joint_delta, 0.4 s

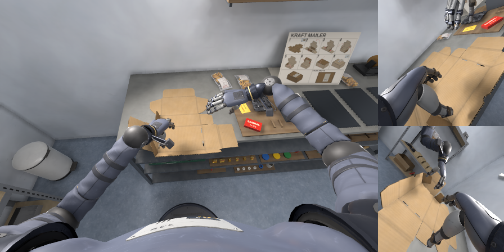R joints 40 42 -42 80 109 -70 -89, 545 -175 971, 18 35 -92, -15 93 33, 96, tips 15 -12 123, 21 106 124, 4 106 125, -13 107 122, -28 104 102. L joints 12 25 -37 118 15 -69 25, 463 70 917, 7 -11 -99, -92 39 -11, 83, tips 15 2 124, 21 -96 126, 4 -96 125, -12 -97 122, -28 -97 106. Torso joints 800. Base. Head -4 56. Camera 121 -5 1500, 56 -3 -83, -6 -100 0

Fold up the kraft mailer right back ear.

R501501501499501494496499t500500500i500500500m500499500r500500500l500501500 L541447454368476511472499t500500500m500500500r500500500l500500500 B500500500 E500500
